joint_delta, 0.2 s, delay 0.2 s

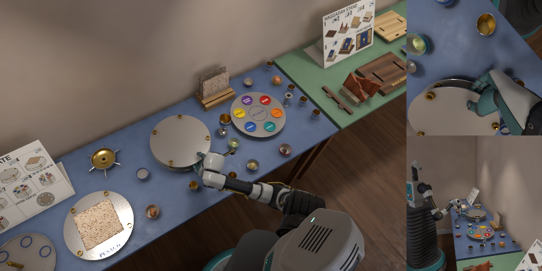R joints 0 26 117 8 -94 -134, 418 -430 76, 70 -56 -46, -36 28 -89, 23, tips 15 28 124, 21 66 125, 4 66 125, -12 66 122, -28 69 109. Torso joints 342. Base. Camera 224 158 1268, 16 -50 -85, -95 -32 2

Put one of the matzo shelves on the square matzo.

R501497491487517497499t500500500i500500500m500500500r500500500l500500500 B500500500
